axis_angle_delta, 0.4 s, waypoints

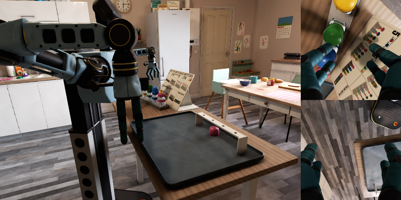R 291 -448 294, 0 0 -100, -34 94 -1, 112, tips 19 -66 131, 19 66 131, -19 66 131, -19 -66 131. L 162 662 222, 7 5 -100, 47 88 7, 62, tips 18 39 131, 19 -39 130, -19 -39 131, -19 39 131. Base. Camera 430 -863 492, -19 94 -29, 98 18 -5

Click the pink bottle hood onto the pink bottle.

right position: 0.0 0.0 0.0; rotation: 0.98 0.17 -0.04 0.1; thumb: 0.0 0.0 0.0; index: 0.0 0.0 0.0; middle: 0.0 0.0 0.0; ring: 0.0 0.0 0.0
left position: 14.6 -9.3 0.5; rotation: 0.34 -0.29 -0.89 27.2; gripper: 6.2; thumb: 0.0 0.0 0.0; index: 0.0 0.0 0.0; middle: 0.0 0.0 0.0; ring: 0.0 0.0 0.0
base: 0.0 0.0 0.0
